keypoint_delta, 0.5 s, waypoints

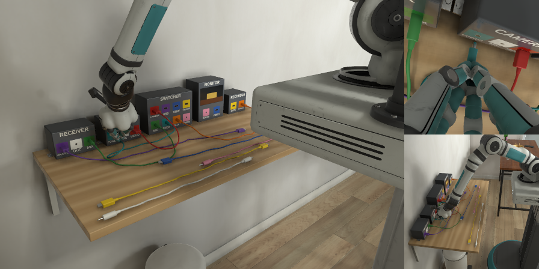R -252 364 875, -20 83 52, 98 16 11, 0, tips 0 -9 150, 6 -3 150, 9 5 151, 0 5 149, -5 -2 150. Base. Camera 1336, 0 38 93, 100 -1 0

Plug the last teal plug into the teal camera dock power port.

R498498504422487491578513509t500546456i444520432m460451430r531452434l555519433 B500500500
